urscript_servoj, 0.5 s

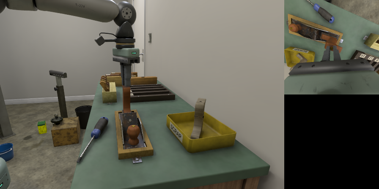R joints -68 37 -61 81 32 81 163, 515 281 151, 0 0 -100, -41 91 0, 10. Torso joints 419. Camera 464 -307 287, 17 94 -30, 98 -18 0
servoj([-1.1922, 0.6445, -1.0586, 1.4122, 0.5618, 1.4071, 2.8488])
rq_move(231)
set_torso([0.419])

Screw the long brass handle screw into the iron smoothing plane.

servoj([-1.1578, 0.6120, -0.9841, 1.4115, 0.5100, 1.3872, 2.5798])
rq_move(210)
